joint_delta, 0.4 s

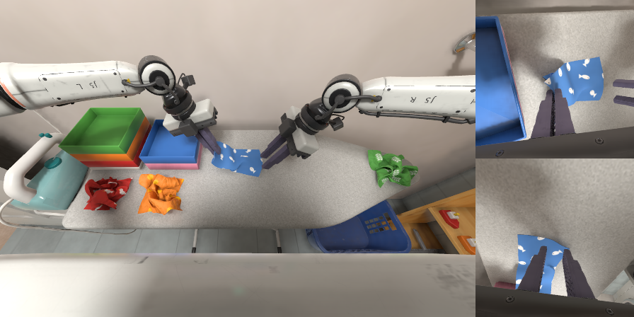R joints 98 46 -109 111 -75 53 -35, 427 -89 931, 0 44 -90, -100 -3 -2, 30. L joints 93 38 -100 101 -79 64 -120, 460 72 939, 0 -35 -94, 0 -94 35, 3. Torso joints 387. Base. Head 0 55. Camera 143 1 1345, 57 0 -82, 0 -100 0

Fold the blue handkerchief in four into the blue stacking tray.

R483534539488540511332502 L551496529495537570510497 B500500500 E500500
